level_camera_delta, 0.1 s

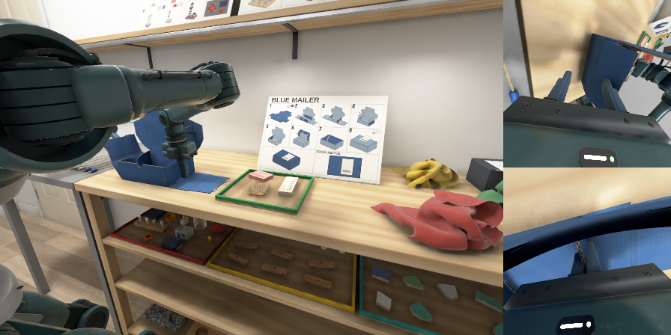R -248 305 807, 5 99 12, 91 0 -41, 2. L -532 229 911, 66 69 -29, 63 -72 -28, 56. Base. Camera 321, -1 34 94, 100 3 0

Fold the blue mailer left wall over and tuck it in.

R499514497500498499498 L517509494500500499514
